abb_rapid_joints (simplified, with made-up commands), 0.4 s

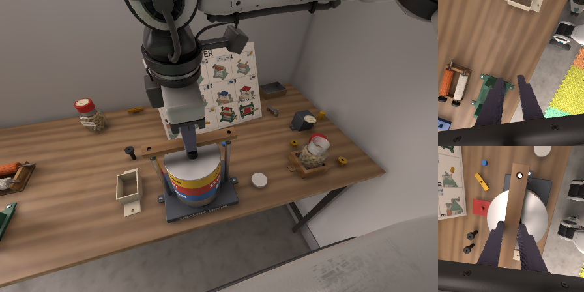R joints 118 21 -96 108 -76 85 -3, 410 -37 234, 19 -1 -98, -98 2 -20, 26. L joints 127 63 -103 93 108 -109 -30, 430 380 303, 0 0 -100, -88 -48 0, 25. Torso joints 340. Base. Head -17 49. Camera 144 -23 507, 63 -19 -75, -29 -96 0
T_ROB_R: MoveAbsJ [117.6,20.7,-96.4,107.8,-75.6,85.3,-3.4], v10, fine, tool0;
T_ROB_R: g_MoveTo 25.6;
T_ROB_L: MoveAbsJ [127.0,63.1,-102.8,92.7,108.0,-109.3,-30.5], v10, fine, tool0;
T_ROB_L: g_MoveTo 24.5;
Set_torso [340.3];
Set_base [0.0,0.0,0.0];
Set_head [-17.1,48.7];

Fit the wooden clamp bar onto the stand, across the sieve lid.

T_ROB_R: MoveAbsJ [115.9,20.8,-97.8,109.4,-78.0,83.5,-2.1], v50, fine, tool0;
T_ROB_R: g_MoveTo 0.0;
Set_base [0.1,0.0,0.0];
